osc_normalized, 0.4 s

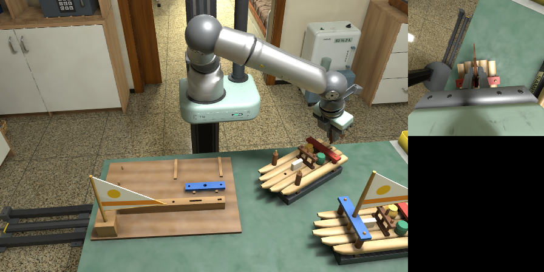R 405 377 124, -16 30 -94, 89 47 0, 11. Camera 1148 -72 780, -77 4 -64, 7 100 -3

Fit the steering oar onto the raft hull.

[-0.029, 0.029, -0.105, -0.001, 0.000, 0.011, 1.00]
